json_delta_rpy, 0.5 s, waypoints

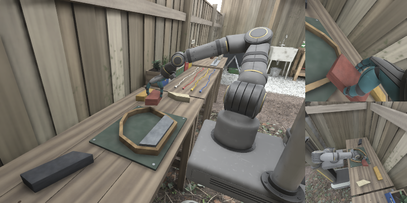R 448 -144 944, 0 0 -100, 98 18 0, 54, tips 13 6 105, 17 73 106, 4 73 105. Base. Camera 116 556 1260, 40 -81 -42, -89 -45 3

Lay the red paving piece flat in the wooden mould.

{"arm": {"position": {"x": -11.8, "y": 47.7, "z": 1.6}, "rotation": {"roll": 0.3, "pitch": -0.3, "yaw": 35.4}, "grip": 0.48, "thumb": {"thumb_x": 1.8, "thumb_y": 33.2, "thumb_z": -7.1}, "index": {"index_x": -0.6, "index_y": -21.9, "index_z": -3.0}, "middle": {"middle_x": 0.4, "middle_y": -12.9, "middle_z": -2.1}}, "base": {"forward": -0.1, "left": 0.0, "turn_left": 0.0}}
